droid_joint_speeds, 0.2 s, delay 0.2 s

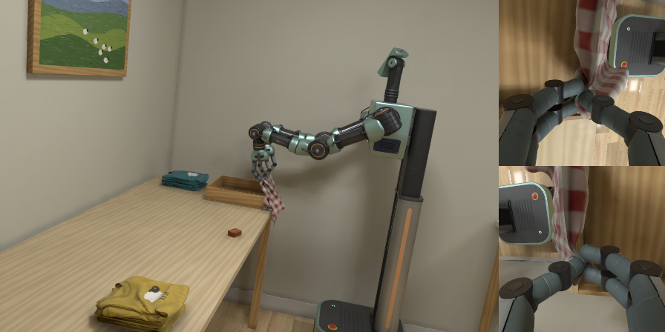R joints 52 -14 48 2 -110 14, 601 -72 145, -20 15 -97, 98 -1 -20, 0, tips 0 -6 142, 12 6 144, -12 7 144. L joints 53 -13 46 3 -110 12, 603 75 146, -20 -15 -97, -98 2 20, 0, tips 0 5 143, 12 -6 145, -12 -8 146. Torso joints 761. Base. Camera 281 2327 646, 17 -97 -19, -97 -19 12

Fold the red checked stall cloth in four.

[-0.12, -0.03, 0.28, -0.04, -0.14, 0.00, 1.00, 0.000, 0.000, 0.000, 0.000, 0.000, 0.000, 0.000, 0.000, 0.000, -0.14, -0.02, 0.30, -0.04, -0.14, 0.00, 1.00, 0.000, 0.000, 0.000, 0.000, 0.000, 0.000, 0.000, 0.000, 0.000, 0.000, 0.189, 0.000, 0.00]
